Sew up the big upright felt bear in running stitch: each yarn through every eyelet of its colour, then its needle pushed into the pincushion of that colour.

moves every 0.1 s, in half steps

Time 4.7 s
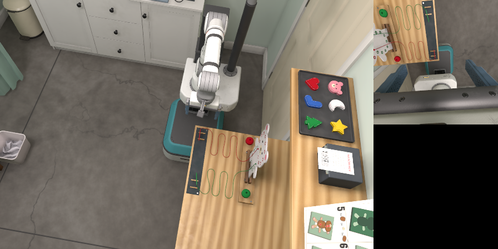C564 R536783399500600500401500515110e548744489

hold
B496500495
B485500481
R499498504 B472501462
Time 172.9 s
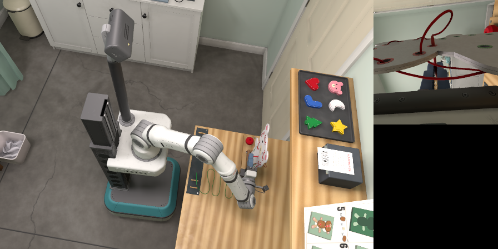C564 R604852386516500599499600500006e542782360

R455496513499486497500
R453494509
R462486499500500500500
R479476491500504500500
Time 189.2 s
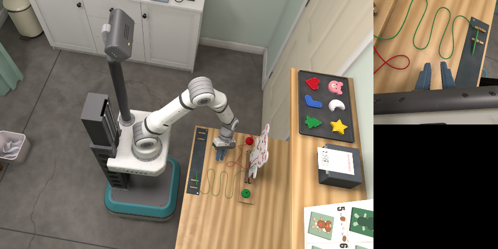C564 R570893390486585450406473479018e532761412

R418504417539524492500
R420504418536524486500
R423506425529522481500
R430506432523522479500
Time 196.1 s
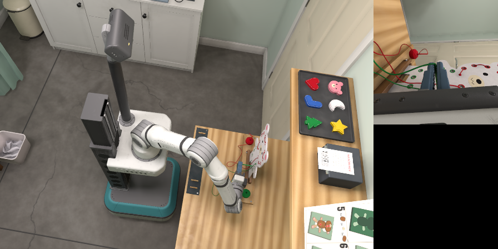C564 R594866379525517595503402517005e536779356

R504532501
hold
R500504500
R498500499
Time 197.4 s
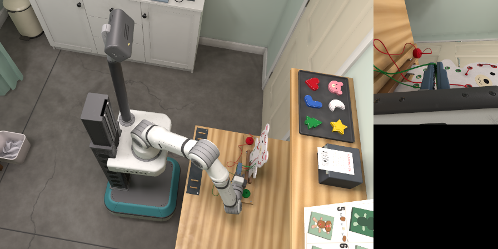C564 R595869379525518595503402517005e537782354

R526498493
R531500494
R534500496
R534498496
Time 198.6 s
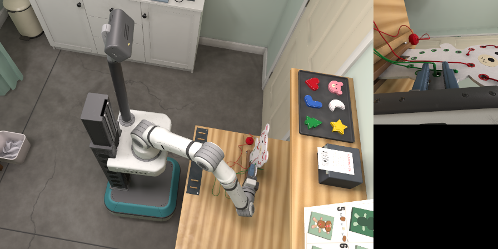C564 R609869376526517595503401517029e543788355

hold
hold
R497498491
R493496478
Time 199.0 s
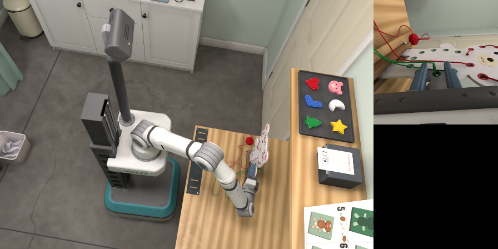C564 R609868375526517595503402517031e543788355

R487492458501496498500
R481486442502492497500
R477484430502488494500
R477484430501484491500
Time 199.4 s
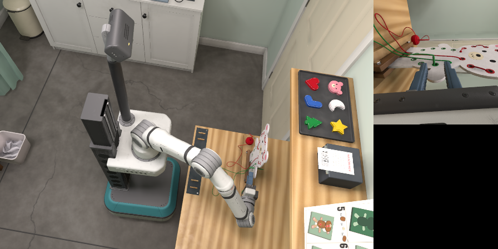C564 R605866363520515597499401516031e541791349

R490482443501486491500
R508482460503492492500
R533476479502500494500
R553472492502504494500
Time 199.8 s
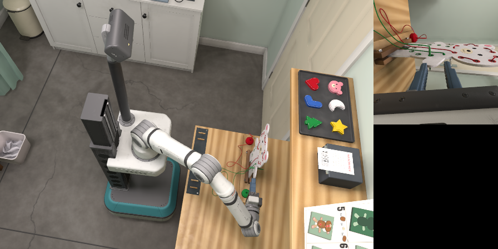C564 R609861355517514598493401515031e541796345

R565470500502506494500
R565472503502508494500
R550484507
R528498516499504502500
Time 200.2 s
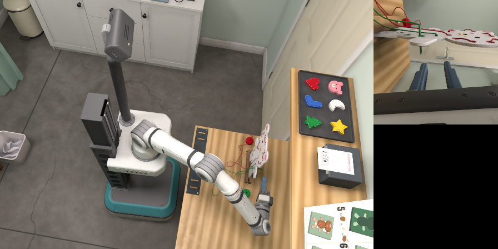C564 R620857356521512597490402515031e545800347

R507520529499500509500
R492536540498496513500
R483546547497494515500
R483546547496494517500
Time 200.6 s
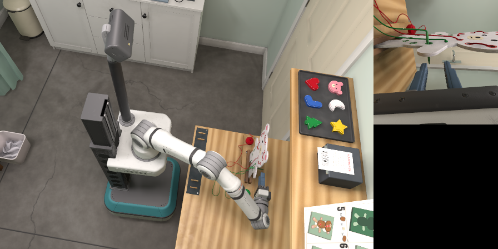C564 R619865365517516597499401516031e547800350

R487530537498496511500
R495516526498498506500
R498506513
hold
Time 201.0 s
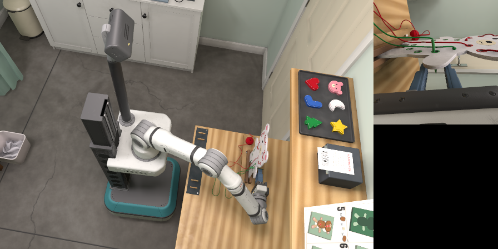C564 R618868369515517597503402517031e549799352

R500500500
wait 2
R501500506
R501502513
R500504522
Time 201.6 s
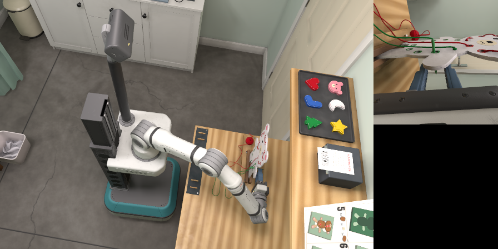C564 R618868371515517597503402517031e549799353

R501506524500498500497
R500504522
R501504517
R499500509502500501497
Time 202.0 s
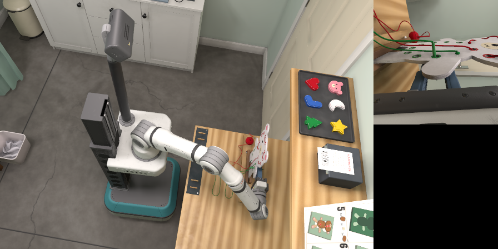C564 R618869375514517597503402517028e550798355

hold
R500500500500500500497
hold
R500500500500500500497
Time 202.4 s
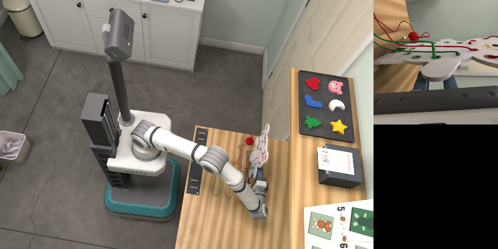C564 R618869375514517598503401517022e550798355

hold
R498500499500500500497
hold
R499498502500500500497
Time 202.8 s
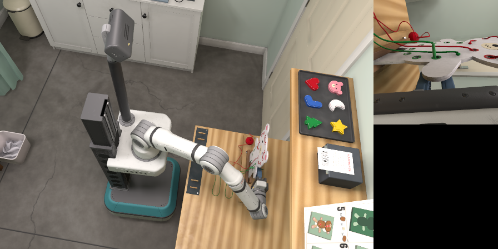C564 R618869375514517598503401517016e550798355

hold
R500500500500500500497
hold
R500500500500500500497
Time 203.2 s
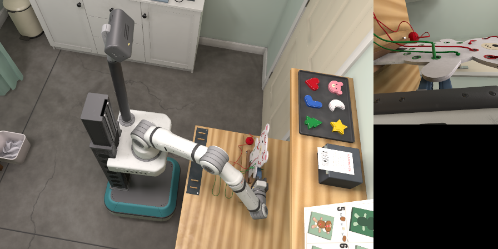C564 R618869375514517598503401517009e550798355

hold
hold
R501500498
R511500498
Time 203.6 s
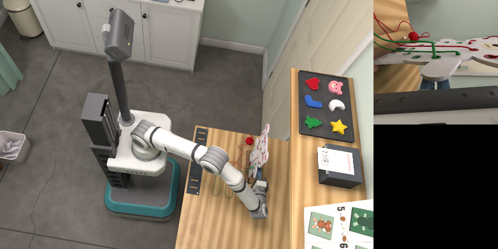C564 R618869375514517598503401517005e550798355

R521500497
R539500495
R552498491
R545492487
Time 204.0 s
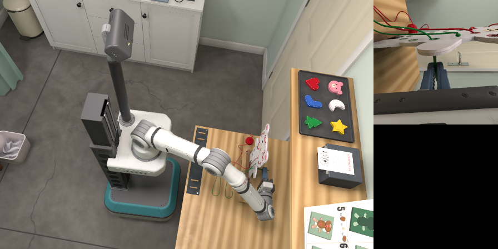C564 R627869374514517598503401517005e553804355

R528486480
R503482481
R484486484499500497500
R470492494
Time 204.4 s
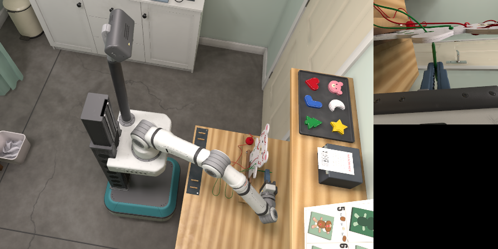C564 R627866370514517598502401517005e553805354

R463496502
R461498505
R461498505500500500508
R465500506
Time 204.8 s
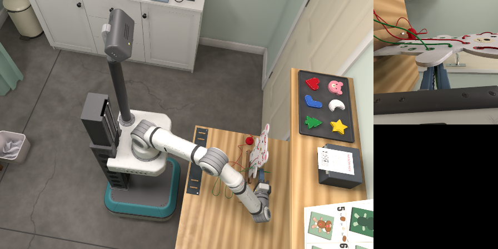C564 R619866371515517597502401517005e549799353

R472500506
R484500502
hold
hold
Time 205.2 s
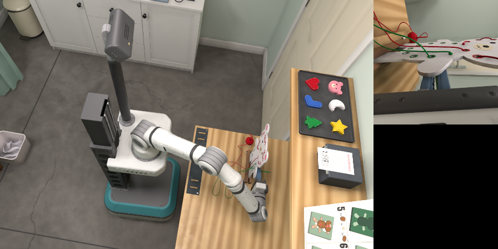C564 R616866372514517597502401517005e548796353

hold
hold
hold
hold
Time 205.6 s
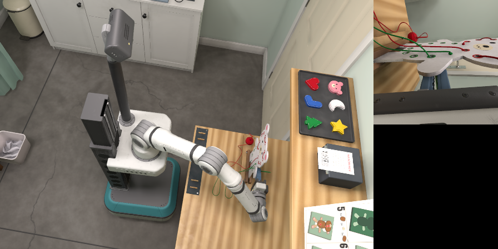C564 R616866372514517597502401517005e548796353

hold
hold
hold
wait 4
R508498498500500500490
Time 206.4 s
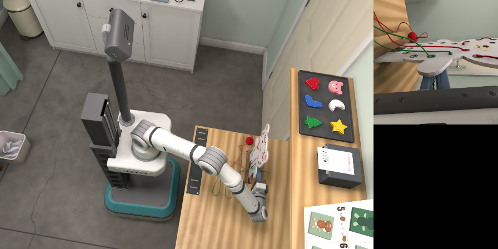C564 R616866372514517597502401517005e548796353

R518496498501500496500
R535488497498496482500
R547480498495494468500
R558468500493492450500
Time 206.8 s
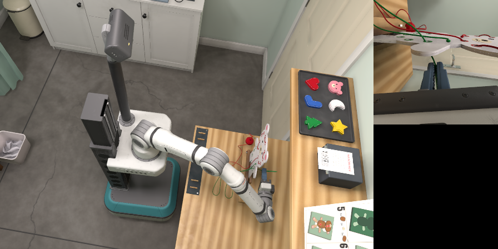C564 R624863371514517598486403519005e550800354

R565458500491490434500
R568454499488488427500
R566456498489488426500
R560460499489488426500
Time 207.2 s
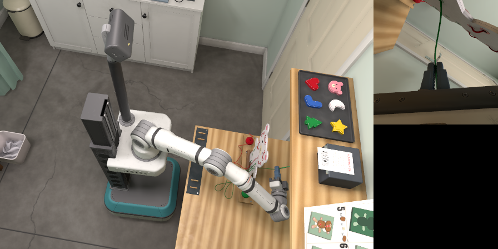C564 R638854371514518597437426522005e555807356

R553466499489488426500
R546470499491486424500
R540474501491486424500
R533480501489488426500
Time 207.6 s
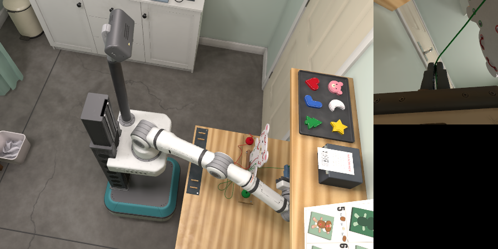C564 R648848371514518597406472518005e559817356

R523488501491488427500
R512500501491486427500
R502516501489486426500
R491528503489486426500
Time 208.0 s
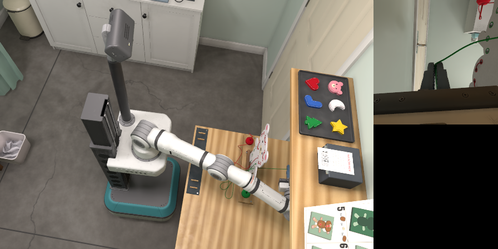C564 R650849371514517598404525509005e561824356

R482534502489486423500
R477542502488486425500
R473548504489486426500
R469556506489486426500
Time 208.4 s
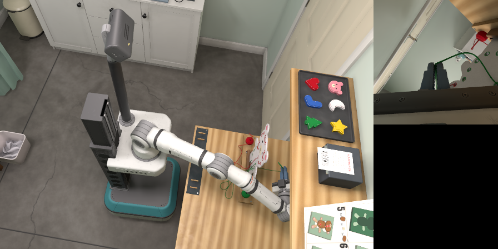C564 R645859372514517598431572497005e559819356

R465564506488486425500
R463566504488486425500
R463566504490486428500
R467558507491488438500
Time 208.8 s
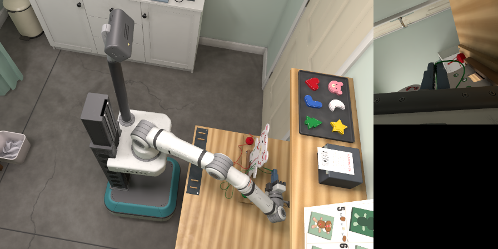C564 R638873373513517598477596487005e558817355

R469548506493492450500
R473528504495494468500
R477512502497496486500
R487502501498498496500
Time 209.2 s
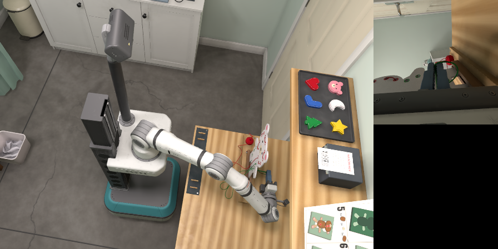C564 R633878374513517598496598483005e558816354

hold
hold
hold
R492500502501500498500
R484500502
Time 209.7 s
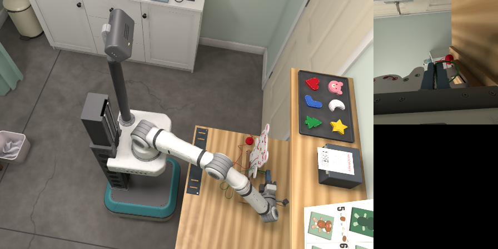C564 R632878374513517598497598483005e557815354

R476500503
R472500506
R468500505
R468498505
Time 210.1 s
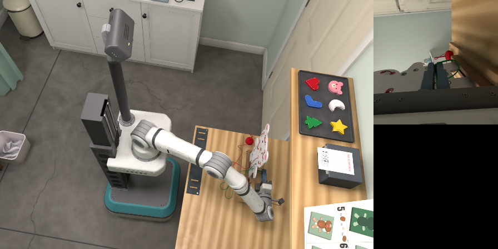C564 R626878375514517598497599483005e555810354

R468498505
R469500506
R473500504
R480500501500498500515
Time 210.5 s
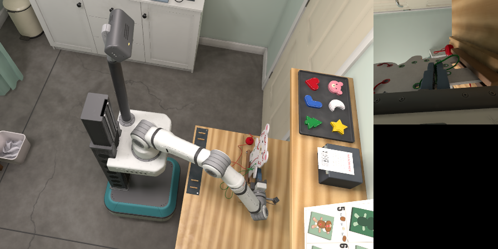C564 R620878376514517598497599483005e553805354

R490498501
hold
hold
hold
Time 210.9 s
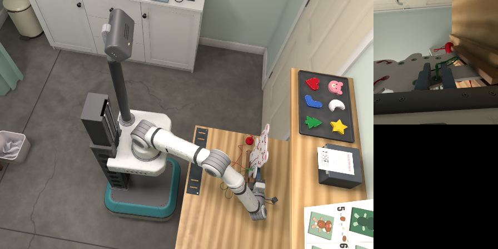C564 R619878376513517598498599483020e553805354

hold
hold
hold
hold
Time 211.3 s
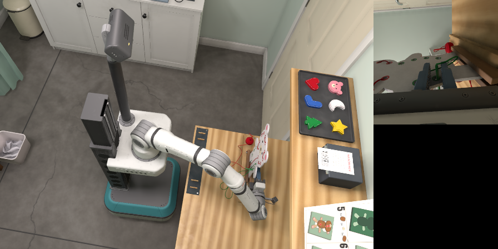C564 R619878376513517598497599483020e553805354

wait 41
R498500499
R498498489
R497496476500502500511
R494494458502504501500
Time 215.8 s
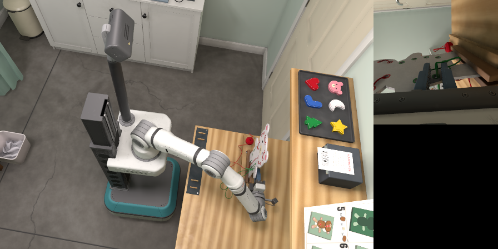C564 R618878374513517598497599483020e552805353

R493496442508508503500
R496504430518518509500
R498514424529528514500
R496516430531530516500
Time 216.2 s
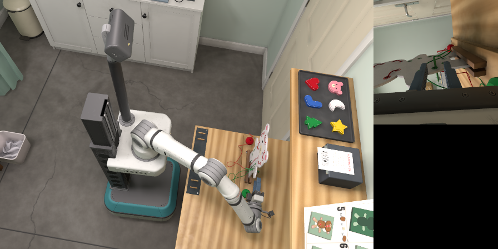C564 R618878360524507597490599496031e549811344

R493516442527528513500
R481512471518516509500
R465510498
R446506527494494498500
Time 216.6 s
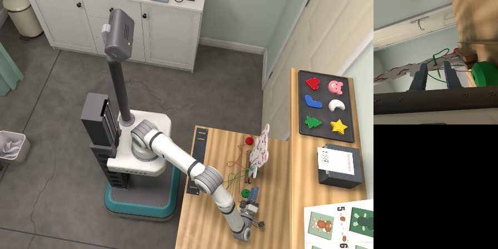C564 R614881353536496593483598511031e546814339

R429504549484484494500
R416504562480478494500
R412506567478476493500
R427500567479478491500
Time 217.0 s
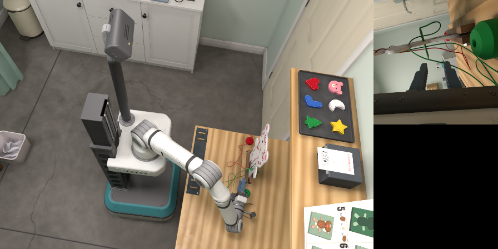C564 R597883364525506597487599497031e543802342

R450490565482482491500
R479482560485486490500
R503478553488490489500
R527482532491494492500
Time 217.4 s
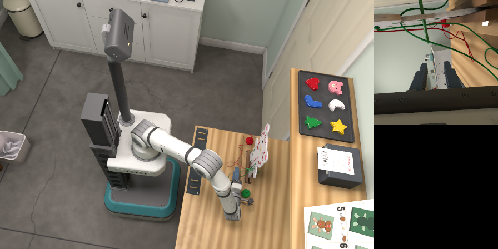C564 R592880376516515598495599485031e542792350

R542490513496496495500
R540496501
R532500499
R516498498
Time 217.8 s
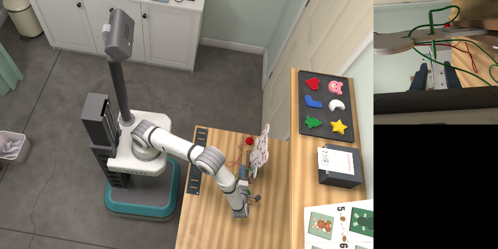C564 R600878378514517598497599483031e545794352

hold
hold
R500500500
hold
R506502502498500499500
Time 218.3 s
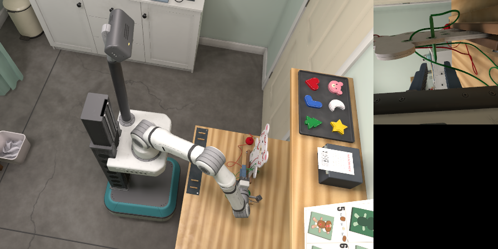C564 R600878378515517598497599483031e546794352

R512502503
R522502503
R529502500498500499497
R528502497
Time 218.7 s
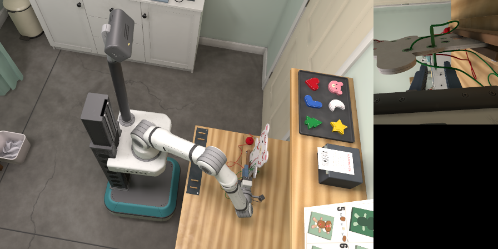C564 R604879378514518597498598482028e547796353

R519500496500500500497
R509498497
R503498499500500500497
hold
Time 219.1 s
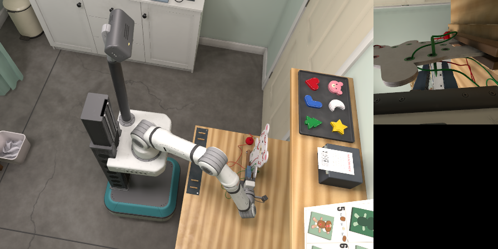C564 R607879378514518597498598482022e548797353

R500500500500500500497
hold
R500500500500500500497
hold
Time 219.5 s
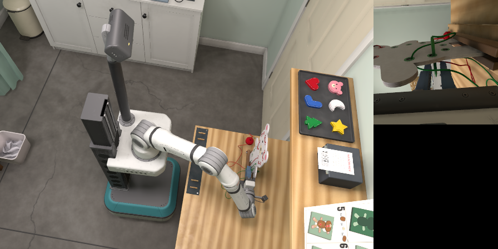C564 R607879378514518597498598482016e548797353

R500500500500500500497
hold
R500498500500500500497
hold
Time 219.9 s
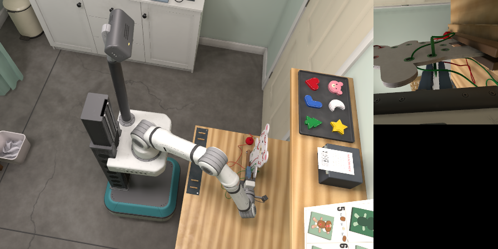C564 R607879378514518597498598482010e548797353

R497500501500500500497
hold
hold
R492500502
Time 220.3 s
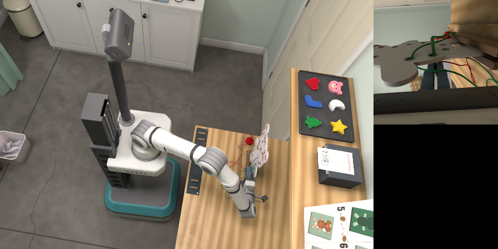C564 R607879378514518597498598482005e548797353

R481500504
R464500507
R453500509
R451498508
